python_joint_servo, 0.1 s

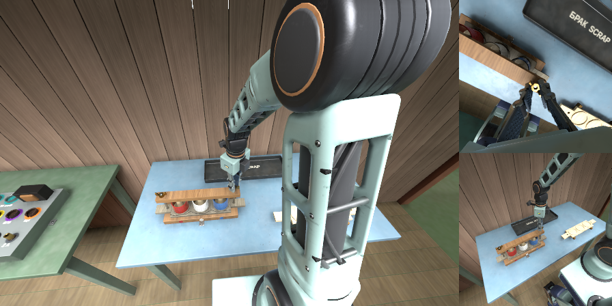R joints -11 15 1 123 0 42 -35, 409 76 169, 0 0 -100, 72 -70 0, 18. Torso joints 374. Base. Camera 4 129 717, 74 -6 -67, -8 -100 0
arm.servo_j([-0.186, 0.264, 0.010, 2.148, -0.001, 0.729, -0.606])
arm.gripper.move(0.018)
torso.move(0.374)
base.move(0.000, 0.000, 0.000)

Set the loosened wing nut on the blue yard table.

arm.servo_j([-0.200, 0.221, 0.013, 2.149, -0.004, 0.770, -0.581])
arm.gripper.move(0.000)
